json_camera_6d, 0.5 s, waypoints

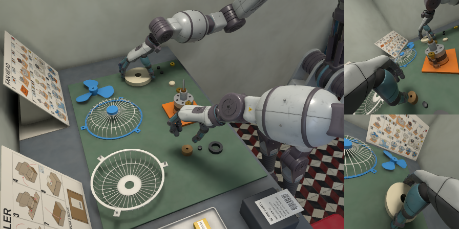R -153 -185 1392, 5 74 67, -99 -4 12, 119, tips 21 -5 154, 30 138 149, 6 140 148. L 51 68 1017, -17 66 73, 89 42 -17, 44, tips 21 -26 153, 34 -90 154, 9 -90 154. Base. Camera 844, -2 -73 -68
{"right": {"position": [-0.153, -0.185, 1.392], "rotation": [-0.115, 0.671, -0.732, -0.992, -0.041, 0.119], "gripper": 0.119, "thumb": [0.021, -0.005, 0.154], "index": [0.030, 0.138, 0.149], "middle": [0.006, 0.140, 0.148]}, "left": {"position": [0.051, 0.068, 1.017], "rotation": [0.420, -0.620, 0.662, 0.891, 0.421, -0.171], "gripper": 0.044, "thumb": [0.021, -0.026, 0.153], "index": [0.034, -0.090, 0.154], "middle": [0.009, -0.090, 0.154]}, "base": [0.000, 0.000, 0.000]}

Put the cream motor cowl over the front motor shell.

{"right": {"position": [-0.058, -0.194, 1.233], "rotation": [0.362, 0.619, -0.697, -0.930, 0.284, -0.231], "gripper": 0.108, "thumb": [0.021, 0.000, 0.155], "index": [0.030, 0.134, 0.150], "middle": [0.006, 0.140, 0.148]}, "left": {"position": [0.051, 0.068, 1.017], "rotation": [0.420, -0.620, 0.662, 0.891, 0.421, -0.171], "gripper": 0.044, "thumb": [0.021, -0.026, 0.153], "index": [0.034, -0.090, 0.154], "middle": [0.009, -0.090, 0.154]}, "base": [0.000, 0.000, 0.000]}
